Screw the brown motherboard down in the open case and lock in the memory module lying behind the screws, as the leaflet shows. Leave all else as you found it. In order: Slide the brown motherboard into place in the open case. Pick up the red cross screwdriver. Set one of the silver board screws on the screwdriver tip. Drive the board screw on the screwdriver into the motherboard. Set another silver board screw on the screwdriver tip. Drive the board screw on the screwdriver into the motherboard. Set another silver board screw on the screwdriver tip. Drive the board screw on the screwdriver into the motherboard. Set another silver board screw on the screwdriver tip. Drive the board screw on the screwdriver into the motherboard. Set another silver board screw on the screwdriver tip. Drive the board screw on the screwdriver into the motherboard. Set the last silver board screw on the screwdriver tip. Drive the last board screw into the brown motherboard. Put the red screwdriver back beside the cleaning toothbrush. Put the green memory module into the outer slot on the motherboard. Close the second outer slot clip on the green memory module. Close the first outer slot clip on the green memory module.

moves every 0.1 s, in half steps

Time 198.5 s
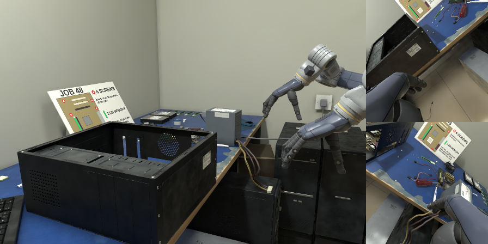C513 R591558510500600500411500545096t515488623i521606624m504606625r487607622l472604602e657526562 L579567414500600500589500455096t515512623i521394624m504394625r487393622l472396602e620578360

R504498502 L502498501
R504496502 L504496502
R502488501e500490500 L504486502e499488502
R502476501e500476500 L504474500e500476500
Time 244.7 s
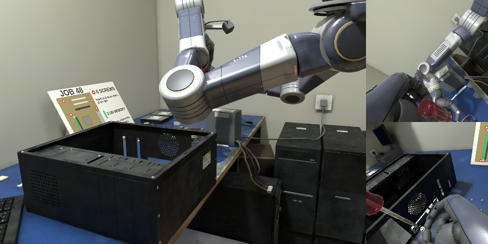C513 R513561506512557419401515496000t517539607i520551608m506545564r490542557l478541552e609538535 L518516492493595530460525412024t516472624i521432625m503434624r487438621l472436609e505521394

L501504498
hold
Rt502504498r500501500
hold
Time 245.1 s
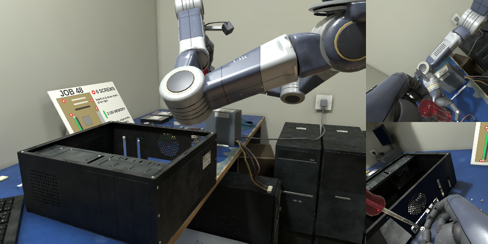C513 R513561506512557419401515496000t518539607i520551608m506545564r490542557l478541552e609538535 L518516492493595530460525412024t516472624i521432625m503434624r487438621l472436609e505521394

L501498498
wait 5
L502498496
hold
hold
hold
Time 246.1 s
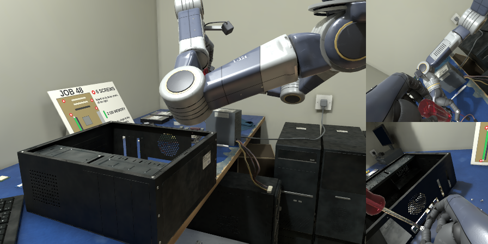C513 R513561506512557419401515496000t518539607i520551608m506545564r490543557l478541552e609538535 L518516492493595530460525412024t516472624i521432625m503434624r487438621l472436609e505521394

L502504501
L502508501t501469488i499523492
L502504501e499498497
hold
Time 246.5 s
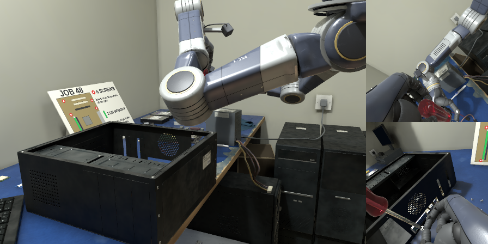C513 R513561506512557419401515496000t518539607i520551608m506545564r490543557l478541552e609538535 L518517492493595530460525412024t514472624i520432625m503434624r487438621l472436609e505521394

hold
Rt500503498i500497498
Rt500501499i500499499
Rt500499500i500501500
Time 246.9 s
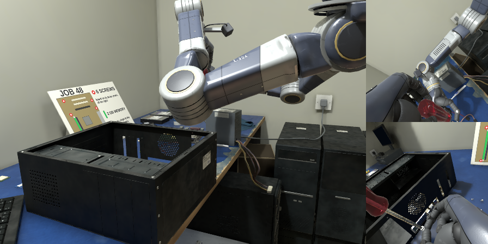C513 R513561506512557418401515496000t518539606i519551608m506545564r490543557l478541552e609538534 L518517492493595530460525412024t514472624i520432625m503433624r487438621l472436609e505521394

Rt500497500i500502500
Rt500496500i500504500
Rt500495500i500505500
Rt500493500i499510500m500499504r500498503l500500502 Lt504470489
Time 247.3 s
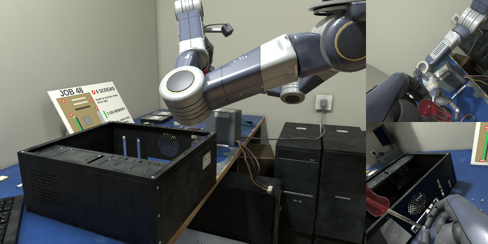C513 R513561506512557418401515496001t518535606i519556608m506545564r490542558l478541552e609538534 L518517492493595530460525412024t514472624i520432625m503433624r487438621l472436609e505521394

Rt500495500m500500506r500498504l500499503
Rm500500506r500499503l500499503
Ri499502500m500500506r500500502
Rm500499504r500500502l501498503
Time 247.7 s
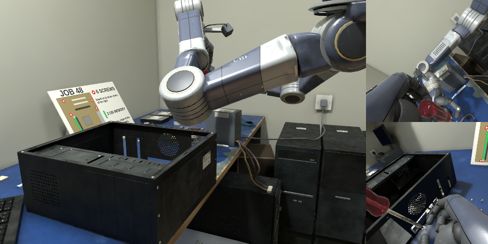C513 R513561506512557419401515496008t518531606i518563608m506544572r490541561l478540555e609538535 L518517492493595530460525412024t515472624i520432625m503434624r487438621l472436609e505521394

Rl501498503
Rm500500501r500500502l501499504
Rr500500502l501500502
Rr500500502
R502496501r500500502 L502496496
R500488513l500500501 L504478488500498500500
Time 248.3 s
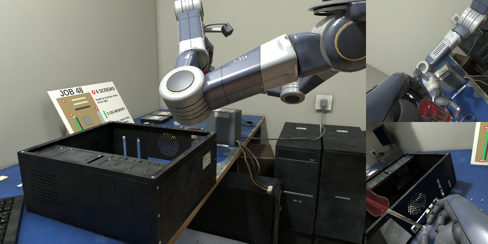C513 R513561507512557419401515496008t518531606i518564608m506544574r490541565l479539559e609537535 L518517492493595530460525412024t515472624i520432625m503434624r487438621l472436609e505521394

R497478528500498500500 L501460476501492498500
R499476533506488505500 L494466452502468496500
R499482531512476511500 L484480431502446492500
R505496512521462516500 L479494419503434490500
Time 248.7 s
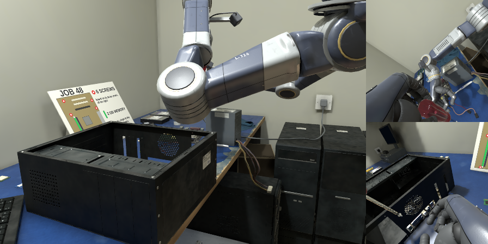C513 R513557514517561422401511487008t518531606i518564608m506544574r490541566l479539560e604531536 L516511483489595529482527405024t515472624i520432625m503434624r487438621l472436609e505519386

R510514489527452518500 L477500418503430490500e506502433
R512522481527448521500 L476502420504428488500t503471489i500522492m502509497e506494440
R514524482527446521500 L477502423502428488500
R515524483525446522500 L474506428500428487500
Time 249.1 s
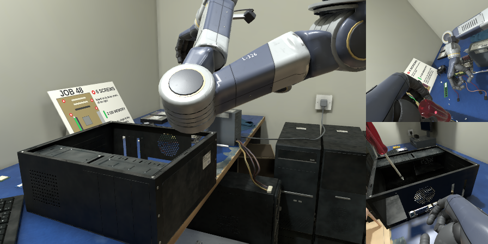C513 R515562512532578447412503452008t518531606i518564608m506544574r490541566l479539560e595526534 L510511465483595524536529412024t515472624i521433625m505433625r487438621l472436609e506519373

R515524483520444522500 L471514440498430483500
R515524483518444523500e467482485 L458536481490444472500t504470488m500509497
R515524483516442522500 L446558521486454461500
R516526486514442521500 L453568534490450463500
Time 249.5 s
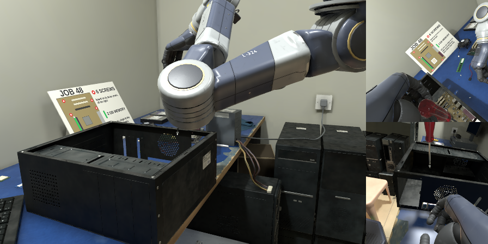C513 R518568510535590474441499419008t518531606i518564608m506544574r490541566l479539560e588523530 L501519459495599513576513436024t515472624i522433625m504433625r487438621l472436609e505518375

R517526484513442523500 L470566527492442473500e493498548
R520526483509442521500 L492556516495434484500e487466534
R523524482506440519500 L503546506498428495500e483438527
R522524484504440518500 L506544501499426497500e484424535
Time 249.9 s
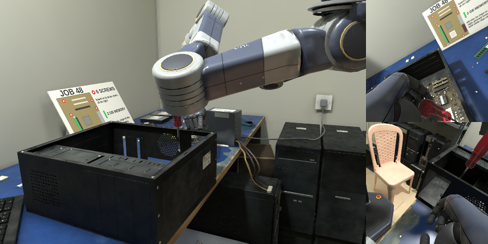C513 R521575507527596495483500402008t518531606i518564608m506544574r490541566l479539560e584523527 L497533463504599510598498480024t515472624i522432625m504433625r487438621l472436609e503512383

R519526485502440517500 L505544503497428496500e488424548
R518528487501440516500 L503536504497428496500e494424555
R520526488499440515500e486496484 L501526503499426497500e501428559
R520526488497438514500 L502518501499426497500e507434560
